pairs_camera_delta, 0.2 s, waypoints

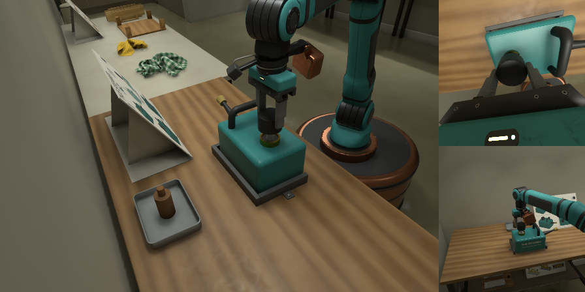R 121 -70 702, 9 78 62, -50 -50 71, 58. Camera 583, -9 -78 -62

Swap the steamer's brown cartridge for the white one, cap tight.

position x=+2 y=+12 z=+9 grip=-10
